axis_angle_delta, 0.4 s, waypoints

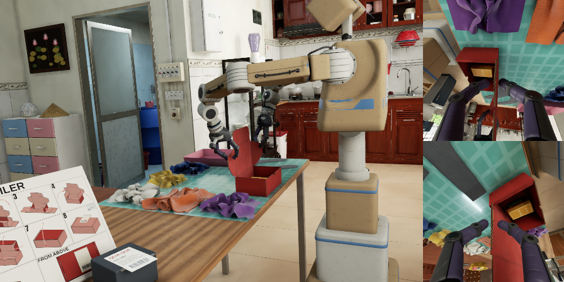R 432 -135 972, 19 36 -92, -80 60 6, 16, tips 0 -17 146, 0 15 146. L 461 135 972, -13 -50 -86, 99 -3 -14, 16, tips 0 17 145, 0 -15 145. Base. Camera -151 1516 1287, 44 -88 -16, -90 -44 -7

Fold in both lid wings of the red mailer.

right position: 0.0 0.0 0.0; rotation: 0.18 -0.90 -0.40 0.1; gripper: 0.8; thumb: 0.0 0.5 0.1; index: 0.0 -0.3 0.1
left position: 0.0 0.0 0.0; rotation: 0.50 -0.78 0.38 0.1; gripper: 1.0; thumb: 0.0 -0.4 0.0; index: 0.0 0.2 0.1
base: 0.0 0.0 0.0
